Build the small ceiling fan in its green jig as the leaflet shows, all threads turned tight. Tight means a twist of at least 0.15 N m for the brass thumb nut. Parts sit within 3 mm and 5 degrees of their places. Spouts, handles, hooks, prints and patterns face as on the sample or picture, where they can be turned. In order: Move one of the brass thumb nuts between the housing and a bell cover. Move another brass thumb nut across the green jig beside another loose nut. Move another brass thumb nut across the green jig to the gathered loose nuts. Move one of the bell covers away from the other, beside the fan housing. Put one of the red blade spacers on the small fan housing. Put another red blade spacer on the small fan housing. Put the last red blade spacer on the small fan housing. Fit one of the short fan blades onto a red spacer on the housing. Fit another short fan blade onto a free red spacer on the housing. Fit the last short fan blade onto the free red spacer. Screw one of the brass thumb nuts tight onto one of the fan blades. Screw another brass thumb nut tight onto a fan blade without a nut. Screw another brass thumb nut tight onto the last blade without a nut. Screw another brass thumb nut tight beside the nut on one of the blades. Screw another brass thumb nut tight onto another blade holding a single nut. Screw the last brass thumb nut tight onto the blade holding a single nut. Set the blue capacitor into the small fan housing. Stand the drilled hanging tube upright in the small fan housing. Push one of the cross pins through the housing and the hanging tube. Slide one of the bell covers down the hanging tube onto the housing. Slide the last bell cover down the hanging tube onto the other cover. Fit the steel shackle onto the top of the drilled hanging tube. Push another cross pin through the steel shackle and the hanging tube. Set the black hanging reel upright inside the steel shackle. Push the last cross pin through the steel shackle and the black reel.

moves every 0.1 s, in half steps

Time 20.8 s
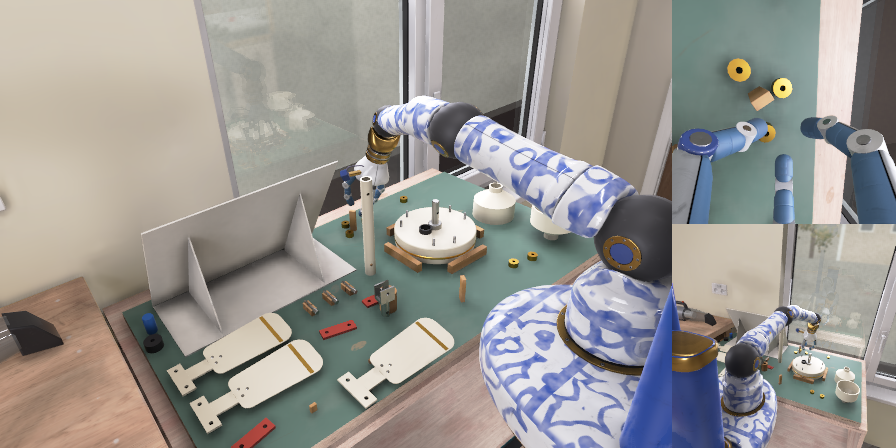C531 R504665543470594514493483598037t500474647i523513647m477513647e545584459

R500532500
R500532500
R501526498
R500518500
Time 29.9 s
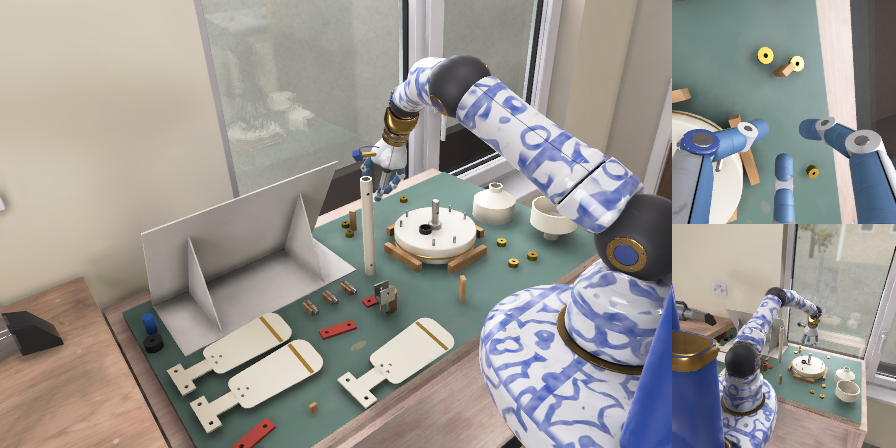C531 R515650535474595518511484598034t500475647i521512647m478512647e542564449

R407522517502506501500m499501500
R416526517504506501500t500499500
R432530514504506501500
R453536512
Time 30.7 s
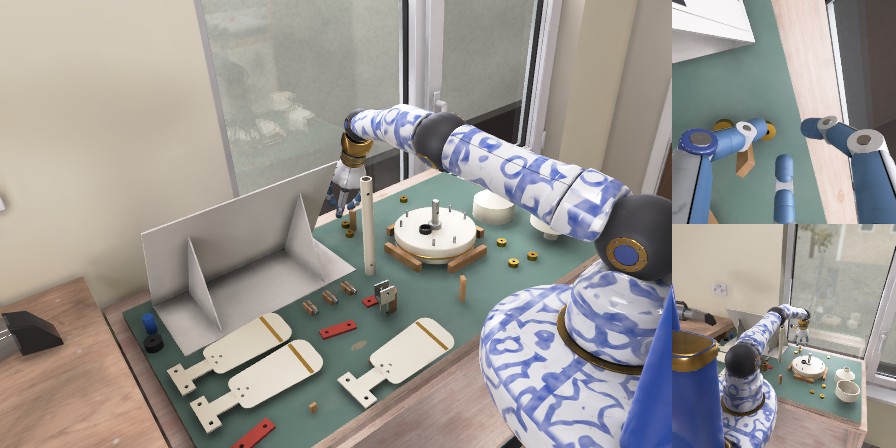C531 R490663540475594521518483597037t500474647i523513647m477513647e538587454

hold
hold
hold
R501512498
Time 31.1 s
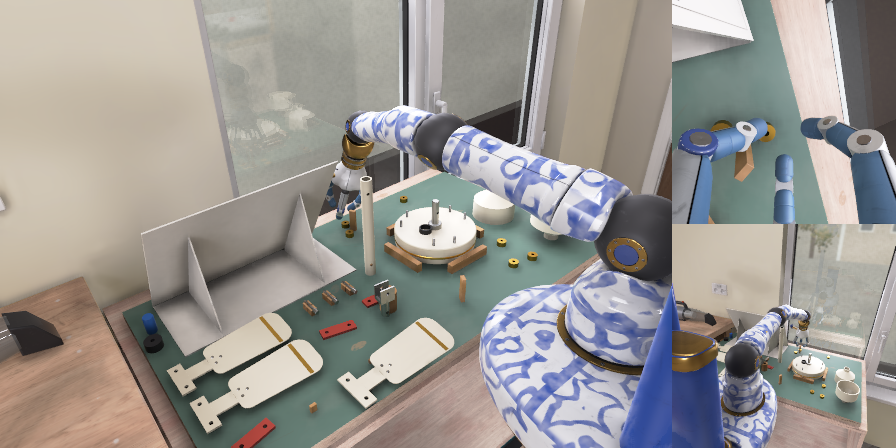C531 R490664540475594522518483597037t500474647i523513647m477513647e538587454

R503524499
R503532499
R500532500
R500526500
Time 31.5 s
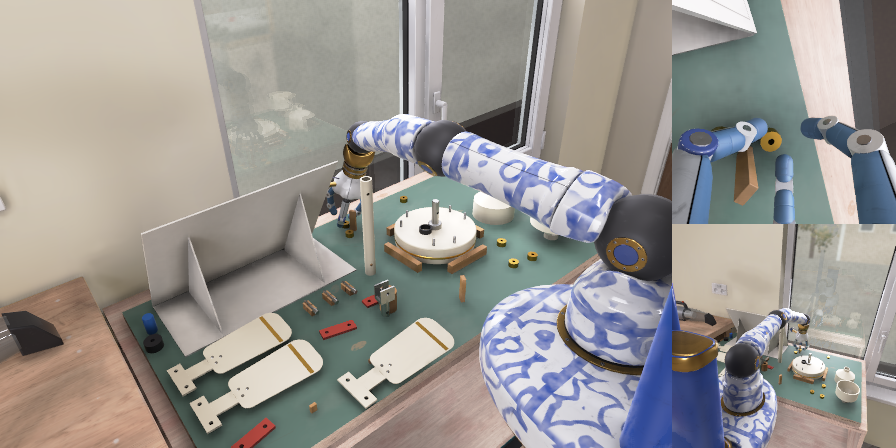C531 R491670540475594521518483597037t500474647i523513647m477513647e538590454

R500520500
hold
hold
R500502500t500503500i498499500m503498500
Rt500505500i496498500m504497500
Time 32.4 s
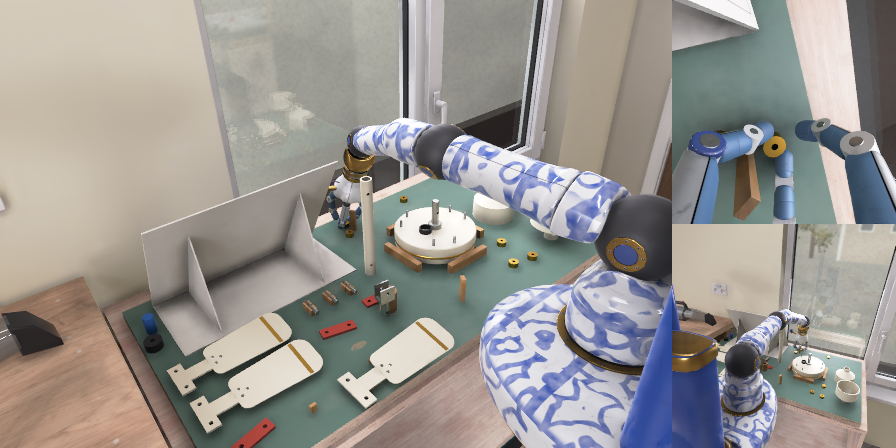C531 R491672540475594521518483597024t500480647i517510647m483510647e539592455

Rt500503499i496498498m505497498
Rt500504498i496498498
Rt500504499
Rm503496499
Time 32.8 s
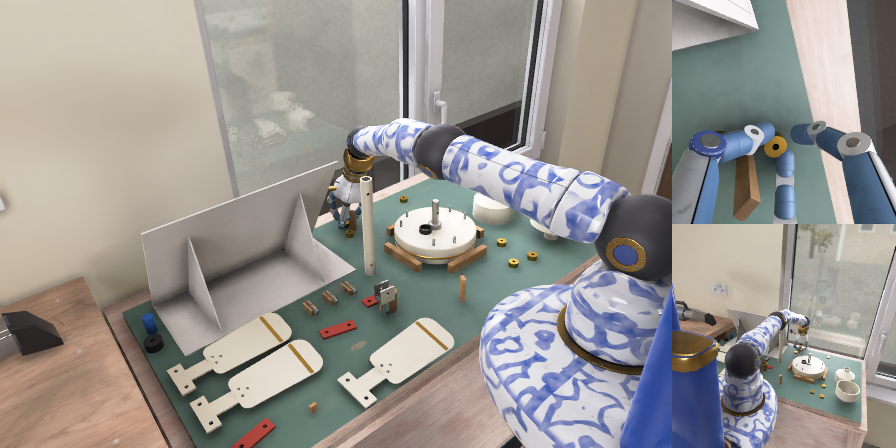C531 R491672540475594521518483597020t500482646i513508645m484511646e539592455

hold
hold
hold
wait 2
R500482500
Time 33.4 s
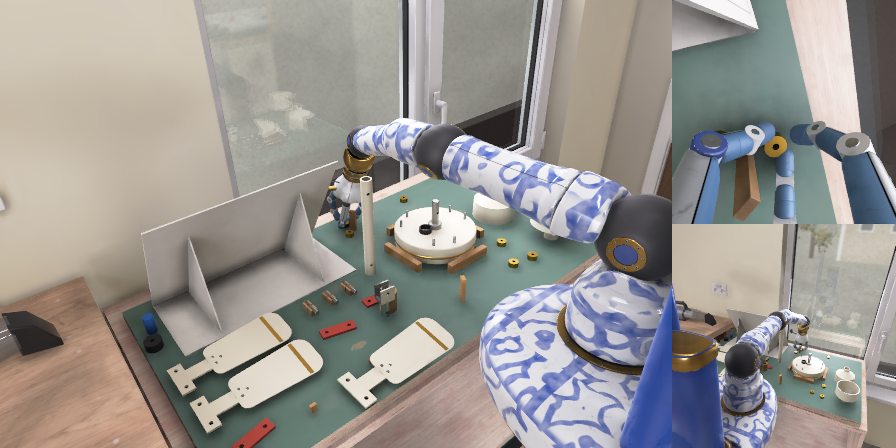C531 R491672540475594521518483597019t500482646i513508644m484511647e539592455

R500464500500498500500
R500442500502494501500
R503432499502488501500e497458490
R522426487502484501500
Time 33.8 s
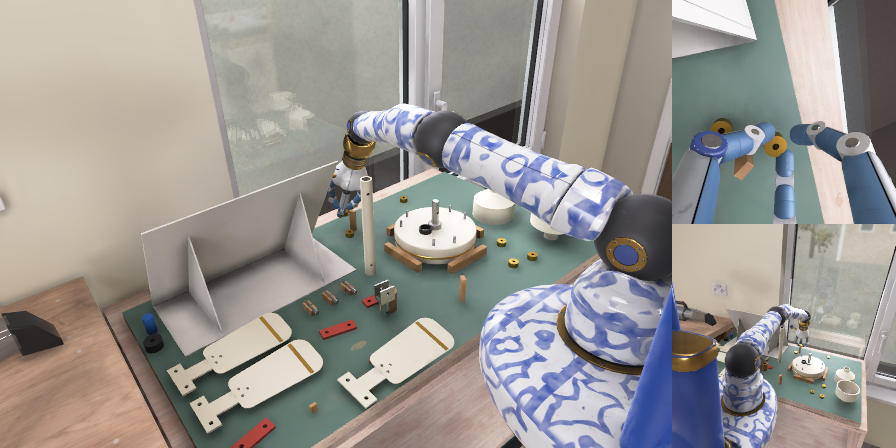C531 R491663540474594521515482597019t500482647i513508644m484510647e538585453

R546432471500482500500
R566444453497480501500
R578464443497482501500m504495497
R584478434498484499500m504494497
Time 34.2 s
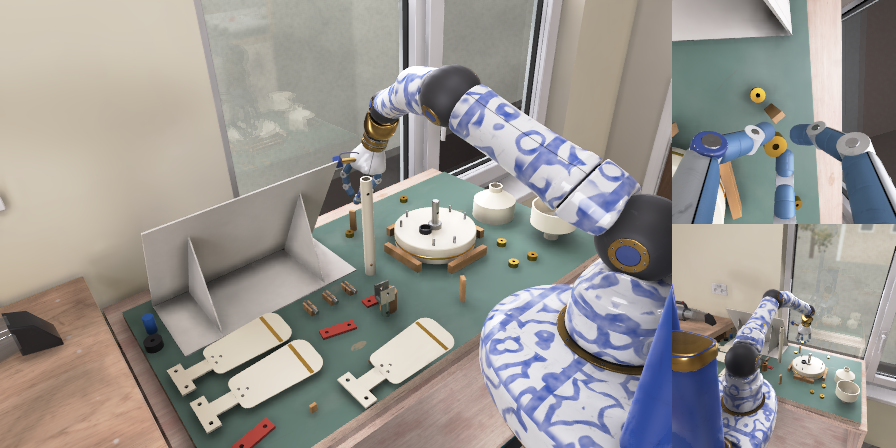C531 R503650531469594518501482598019t500482647i513508644m484510647e540562446

R581484429496484499500t500505498i498499499m506494497e527418463
R580488428496482499500t500506498i497498499m506493497e530430467
R580490426497482497500t500507497i496498498m507493496
R578494421499484497500i497498499
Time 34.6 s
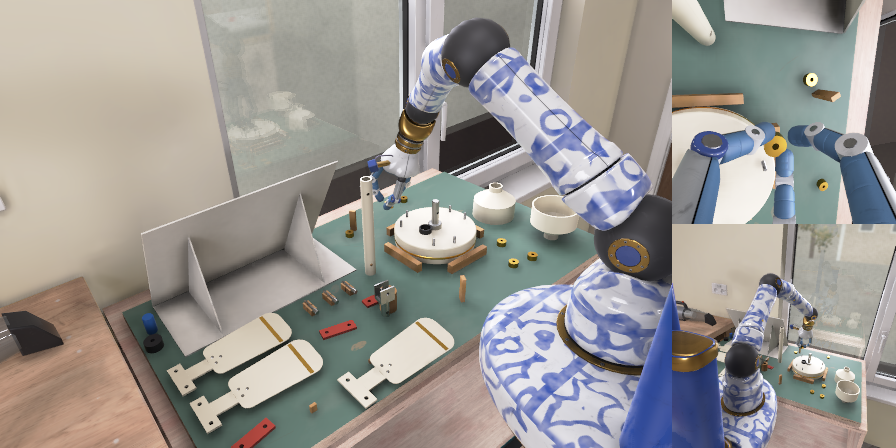C531 R521647516468594513489482598017t500482647i511506644m484510646e547546439

R574498420498484499500t500506498i499500500m506493497
R574502420498482499500t500505498i501500501m505494497
R576506420499482497500t500504498i502501501
R577516425499482497500i502501501m504494498e537468482
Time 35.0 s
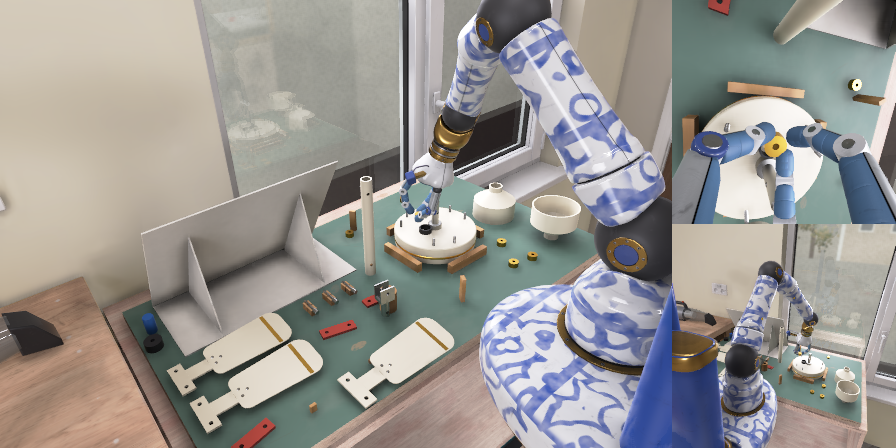C531 R536647499467594510477482596016t500482647i510506644m484510646e558534433

R580524428499480497500t500503498i503502501m503495498
R584532434499478497500t500503499
R582536440498478499500t500504499i501500501m504494498
R579540445500480500500t500506498i497499499m506493497
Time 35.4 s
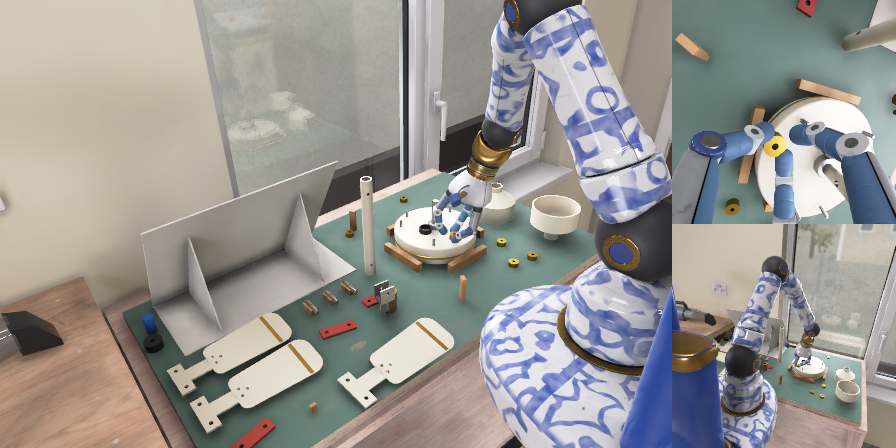C531 R553654484466594505463482591019t500481647i513507645m484510647e567530433

R573542451500480500500t500507497i496498498m507493496
R565542455500480500500t500506498i498499499m506494497
R558540462500482500500t500504498i501500500m505495497e521518534
R542540474500484500500m504495498
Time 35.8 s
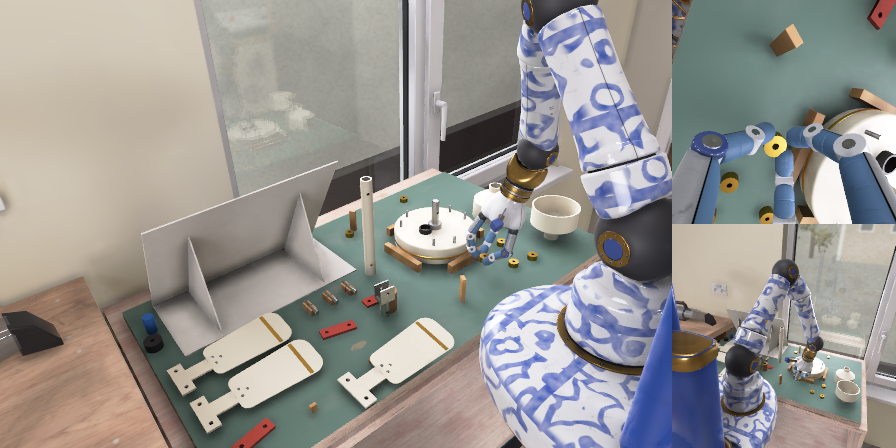C531 R567663475465594501451481585017t500482647i510506643m484510647e574532439

R529540481500486500500i503502501m503495498
R514534491500492500500t500503499
R506526496
R500514500t500504499
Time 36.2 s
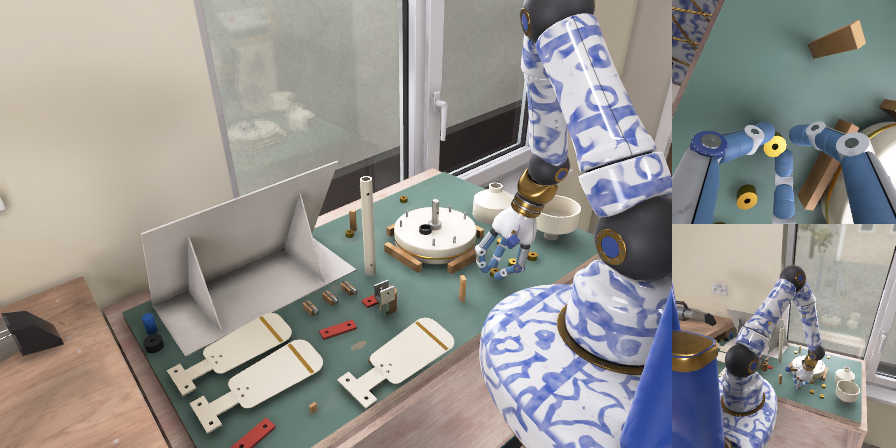C531 R571670472465594499445480581019t500481647i513507644m483509647e576537446

hold
R500500500
hold
hold
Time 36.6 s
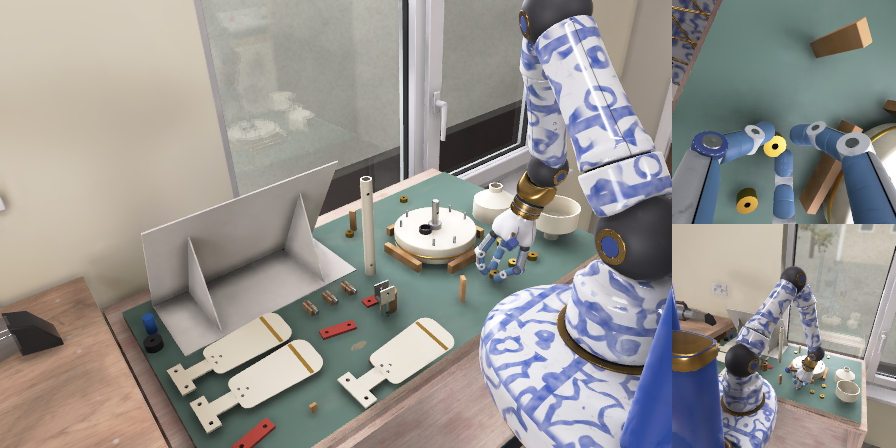C531 R571671472465594499445481581019t500481647i513508644m483509647e576537446

R497500501499500497500
R497502501
R497506501
R499508502
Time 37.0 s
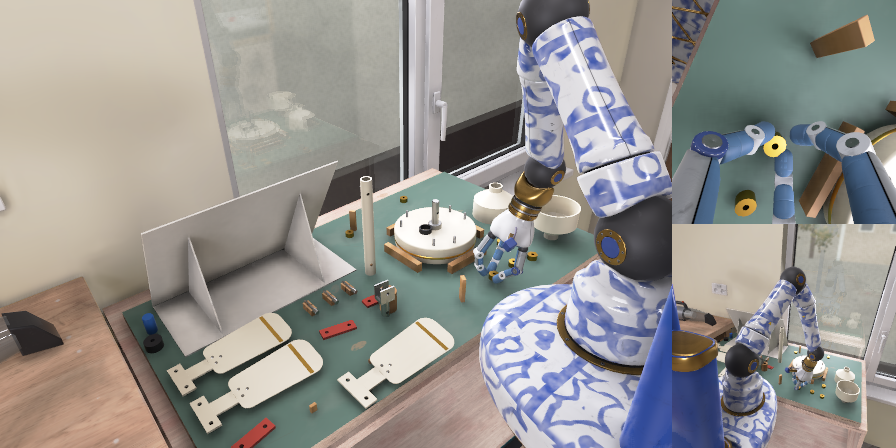C531 R571672472466594498445482581019t500482647i513508644m483509647e575538447

R500510500
R500510500500498500500
hold
R500498500500500500500
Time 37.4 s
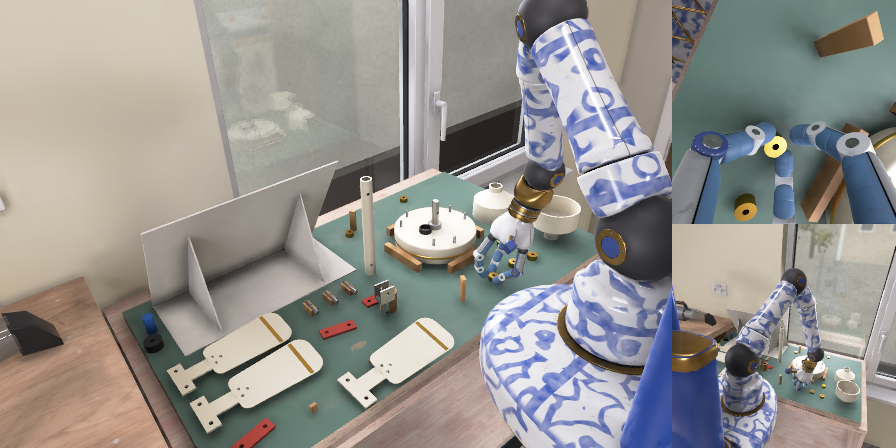C531 R571673472466594498444482581019t500482647i513508644m483510647e575539448

hold
R500500500
hold
hold
hold
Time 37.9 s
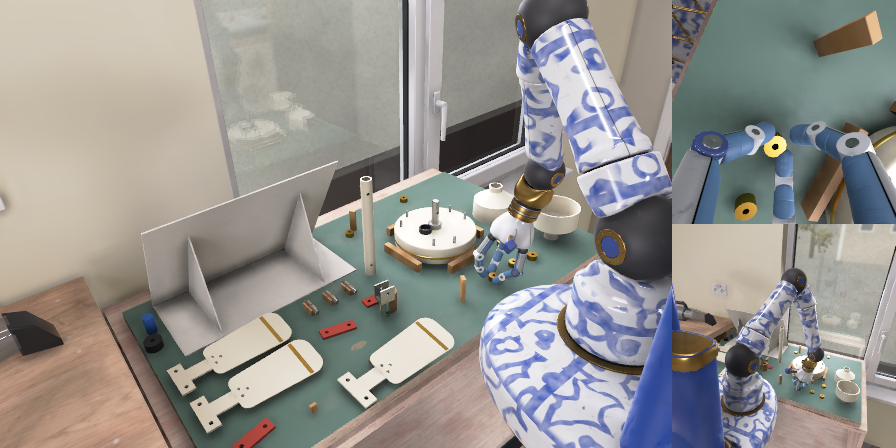C531 R571673473466594498445482581019t500482647i513508644m483510647e575539448

R500498500t500502499m503497499
R500496500t500501500m501500500
R500496500t500499500m499500500
Rt500498500i502501500m499500500
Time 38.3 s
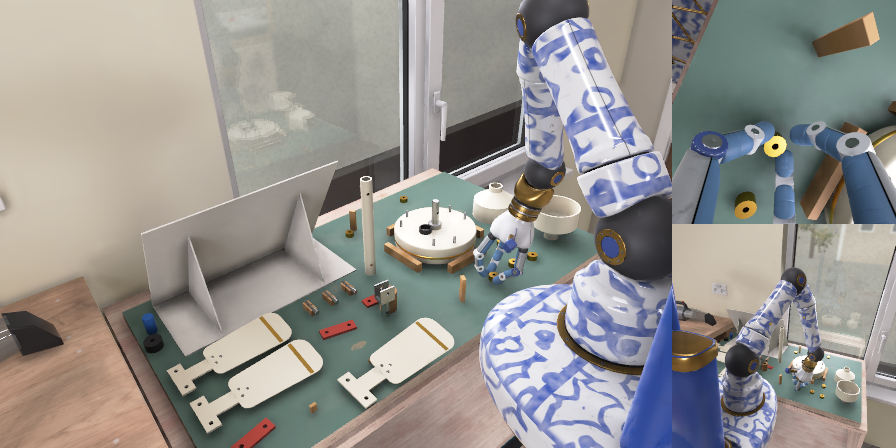C531 R571672473466594498445482581021t500481647i513508644m482511647e575538447

Rt500498499i503502500m498501499
Rt500497499i503502500m498501499
Rt500495500i505503501m496502500
Ri505503501m497502500
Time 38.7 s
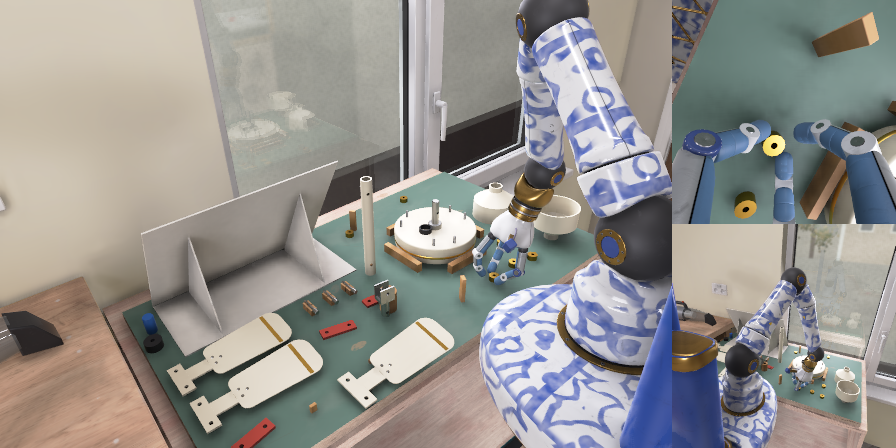C531 R571672473466594498445482581027t500477646i516510645m480511647e575538447

R500496500t500503500i501500502m503498500
R500482500t500504499i499499500m504498498
R497466501500498500500t500507498i494496498m508495497
R486456508503492497500t500502500i499499501m502499500
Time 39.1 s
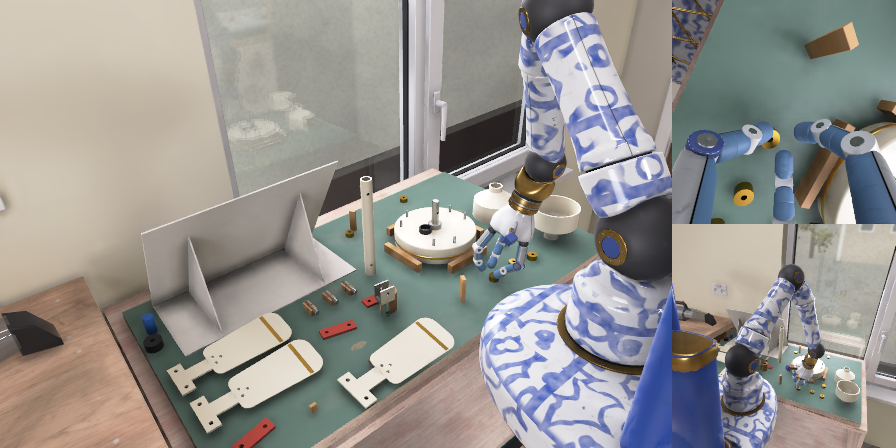C531 R570667473466594498444481580021t500481645i516509645m484509645e575536444

R469452518508484497500t500502500i498499500m502499500
R445452532511476494500t500499501i502501502m498501502
R425454544512472492500t500501500i498499500m502499500
R415460553512472492500t500499501i501501501m499501501
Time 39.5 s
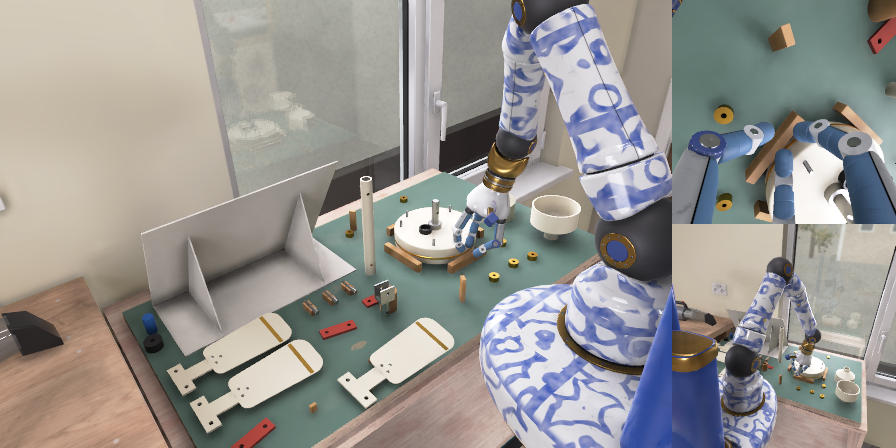C531 R560658479471596500431479570022t500481646i516509646m484509646e569531435

R413466558511472494500i501501500
R414476561511472494500e448518495
R413482565511472494500t500499500i502501500m498501500e445526502
R410490566514472492500t500499500e450534508
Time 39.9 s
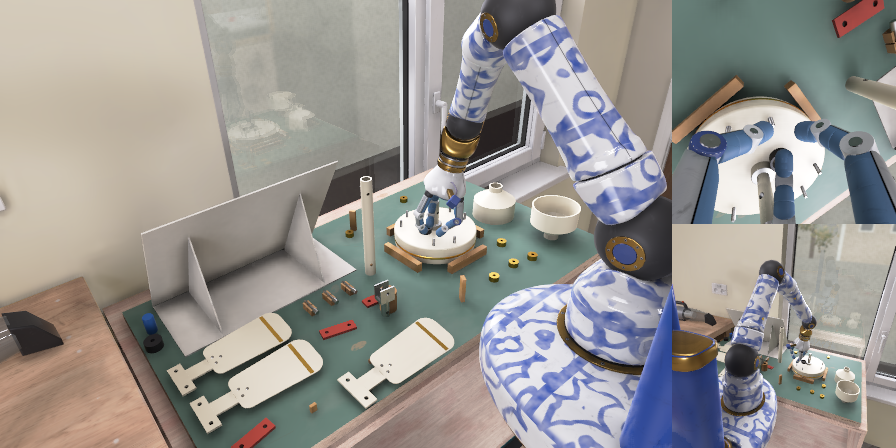C531 R539652494477597502416479549024t500480647i517510646m483510647e558534434

R410496566514472492500t500498500i502501500e450542513
R411502564512470492500e450548517
R410506566512470492500t500498500m498501500e450556523
R410510566512470492500e452564524
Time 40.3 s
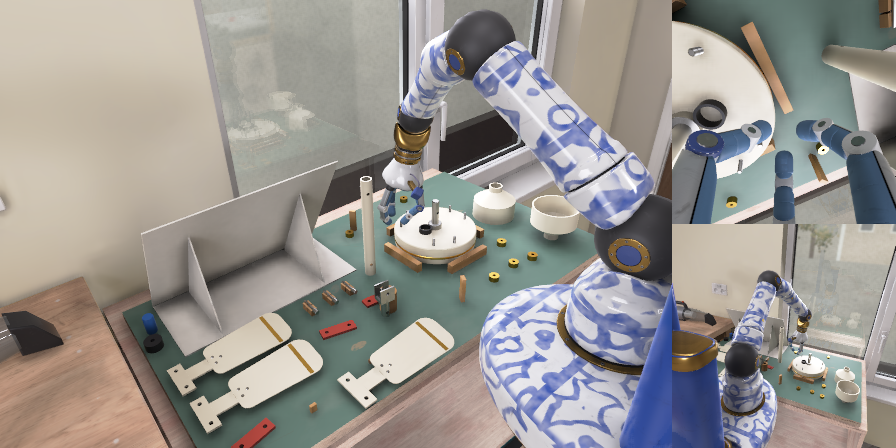C531 R520653508483598506406482528028t500478647i519511646m481511646e547544438

R411514564512468492500i501501500e455572527
R413516563512468492500t500499500e461578530
R419518559512470492500i501501500
R433522551509472493500
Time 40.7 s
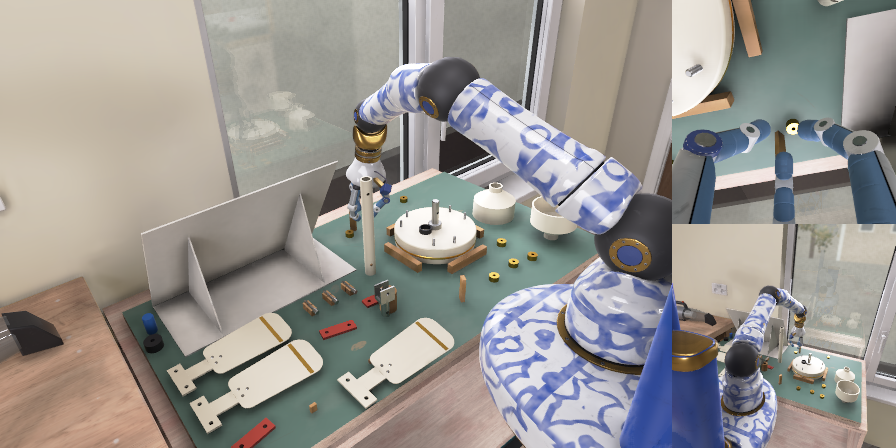C531 R502656521489599509401488505030t500477647i520512646m480511646e538561444

R445524543507474492500
R464528531507478494500
R479530520506484496500
R490528509
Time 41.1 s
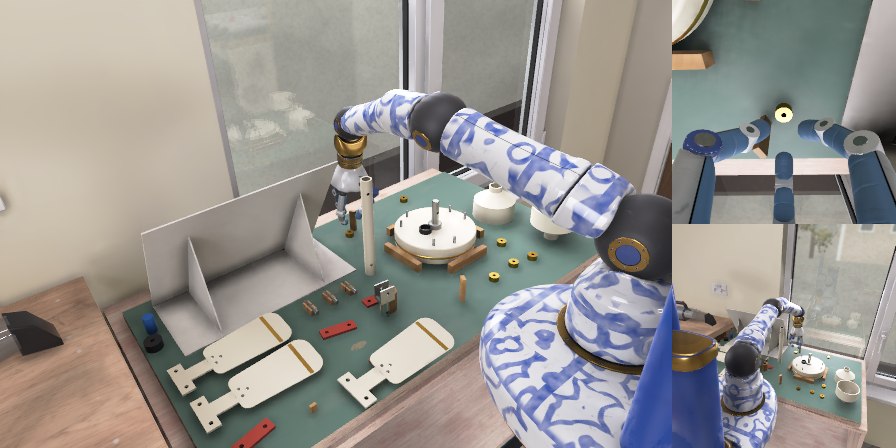C531 R495661526492599512401493491030t500477647i520512646m480511646e536576449

R499526504502498501500
R501516503
hold
hold
hold
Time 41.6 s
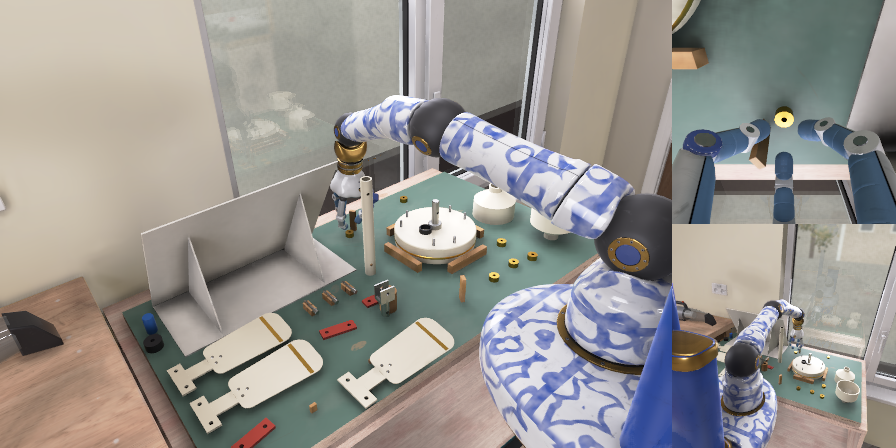C531 R495664527492599512401493490030t500477647i520512646m480511646e536579450

R501508498
R501518498500498500500
R501526498
R500530500
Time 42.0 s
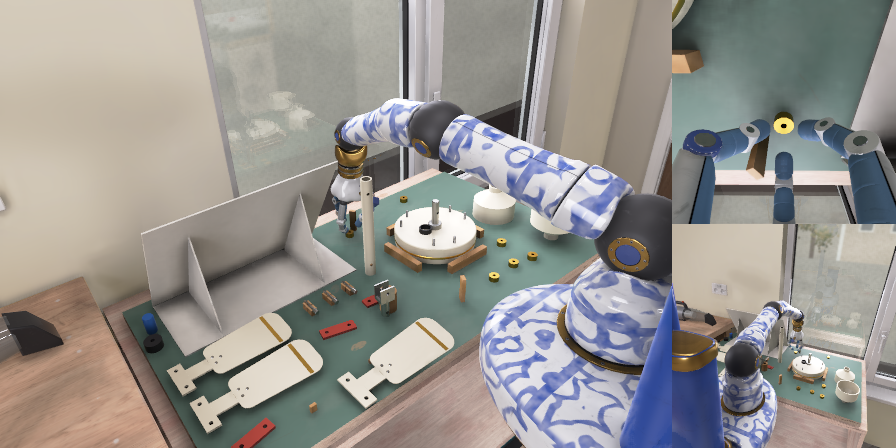C531 R495668526492599512401493489030t500477647i520512646m480511646e536580450

R500526500
R500520500
hold
hold
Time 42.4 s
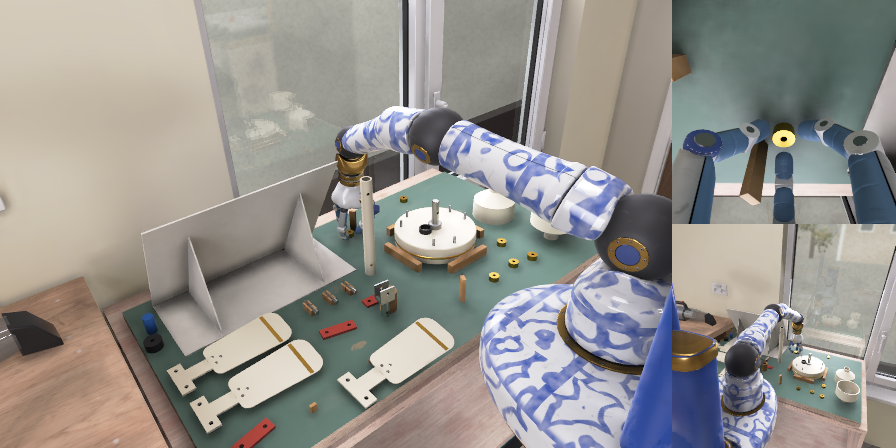C531 R495672527492599512401493489030t500477647i520512646m480511646e536583451

hold
R500502500
R500504500
R500506500
R500506500
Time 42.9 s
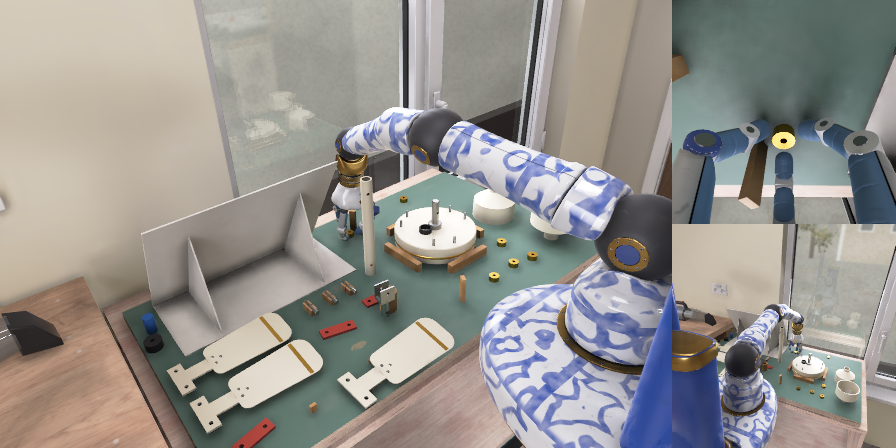C531 R495673527492599512401493489030t500477647i520512646m480511646e536584451

R500500500
hold
Rt500499500
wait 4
R500502500t500502500i498499500m502499500
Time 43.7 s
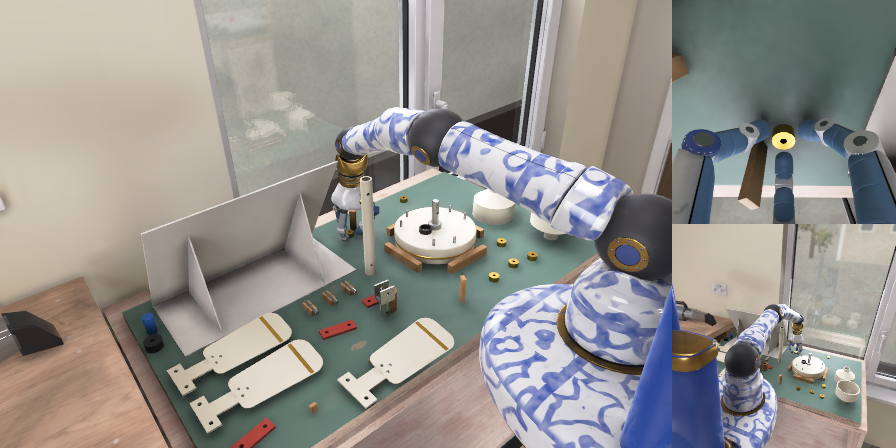C531 R495673527492599512401493489030t500477646i520512646m480511646e536584451

Rt500505500i496497500m504498500
hold
Rt500505500i496497500m504498500
Rt500505500i496498500m504497500
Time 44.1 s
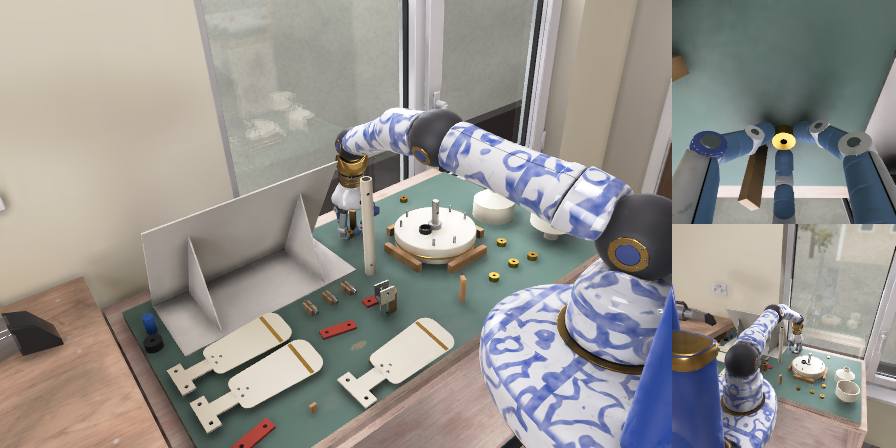C531 R495673527492599512401493489020t500482646i516509646m484509647e536584451

Ri496498500m504497500
Rt500503499i496498498m504497498
Rt500506497i491495495m509495495
Rt500510495i487492492m513492492
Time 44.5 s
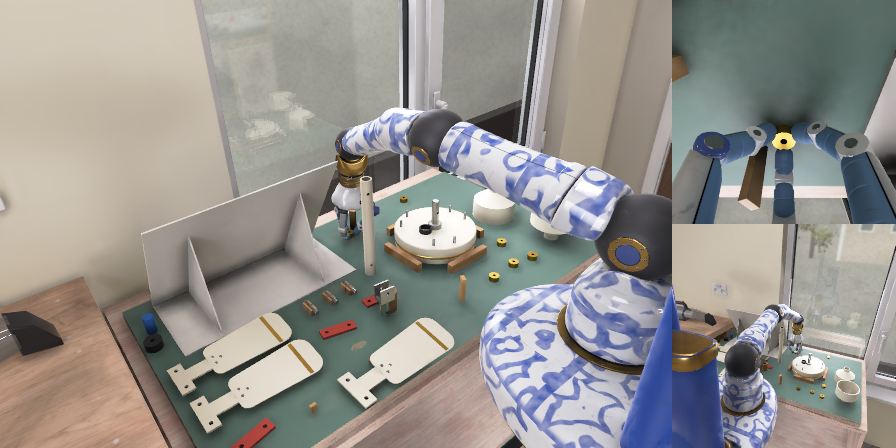C531 R495673527492599512401493489017t500484646i514508646m486508646e536584451

hold
R500500500t500509495m512493493
Rt500506497i493496496m508496496
hold
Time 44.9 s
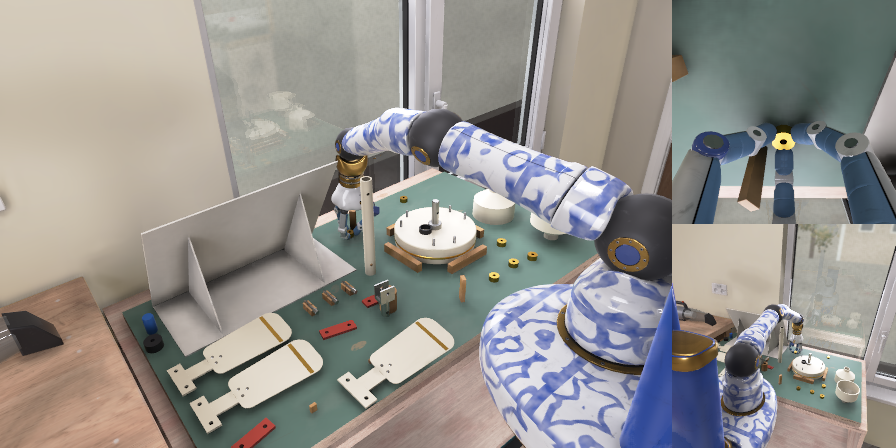C531 R495673527492599512401493489016t500484646i514508646m486508646e536584451

R500496500m507496496
R500482500i493495496
R503466497
R520456482500494500500
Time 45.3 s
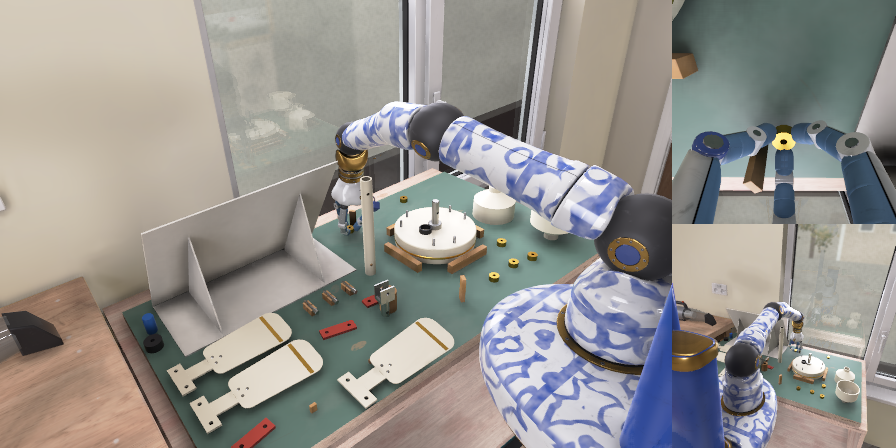C531 R495668526491599512401493488017t500484646i514508646m486508646e536581450

R537452465500488500500
R558454452498486499500
R574458443498486499500t500508496i491494495m509494495
R584464438499486497500t500509495i489493494m511493494
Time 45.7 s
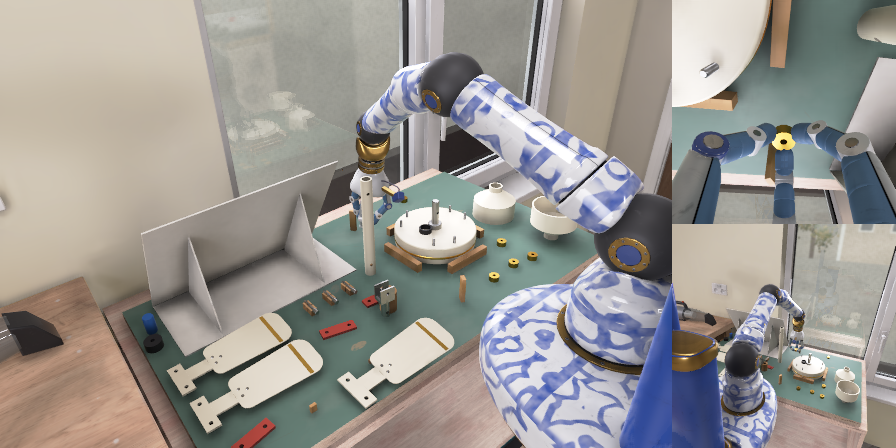C531 R509659516490599512403493479016t500484646i514508646m486508646e539560444

R589468436499486497500
R590472439498486499500e543422467
R592474441498488499500t500509496e547432469
R593478442497488497500
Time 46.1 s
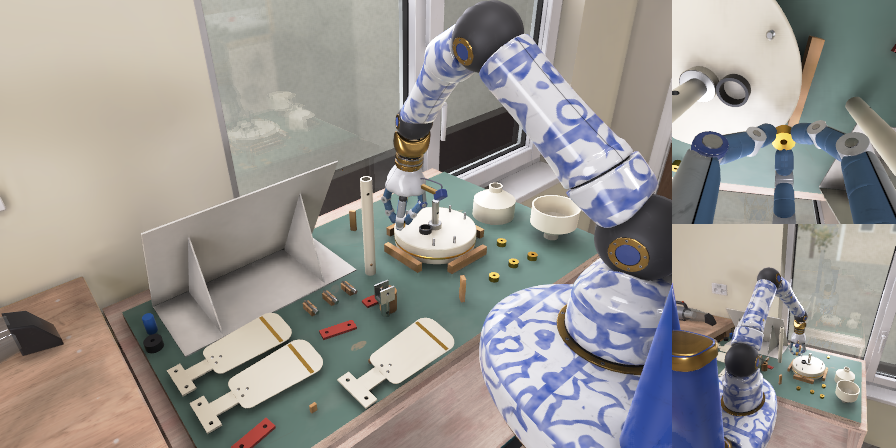C531 R525654504489599511405493470016t500484645i514508646m486508646e549541436

R595484443497488497500
R595492445498488499500
R595498445498486499500
R596506445498486499500
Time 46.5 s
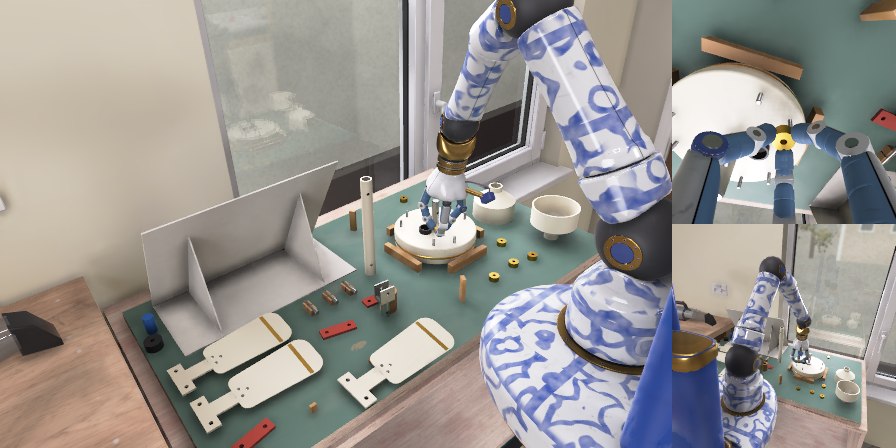C531 R548652490489599509409493460016t500484646i514508646m486508646e562531432

R596514447498488499500
R598520448498488499500
R596524447499486497500e552488505
R590528451499486497500e550494509
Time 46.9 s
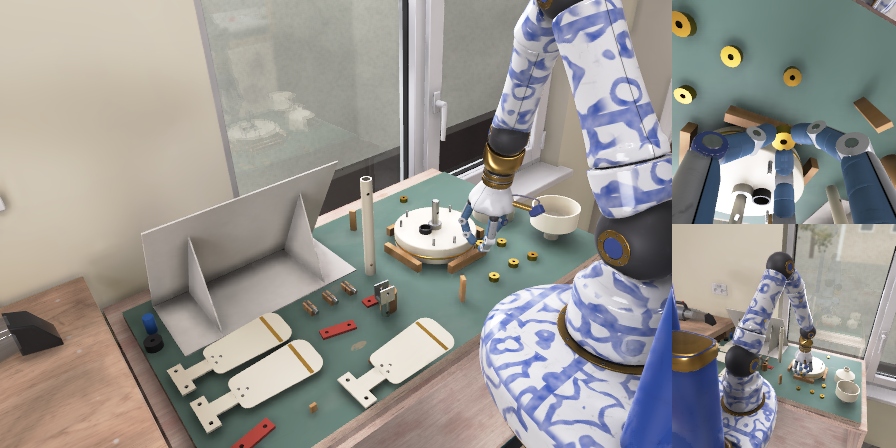C531 R568657479489599508413494451016t500484646i514508646m486508646e575526431

R585532454500486500500e556500516
R576534459500488500500t500508497i491494496m508494496e563504520
R567534466498488499500t500506498i493495497m506495497e568508524
R551536475498488499500e564516527
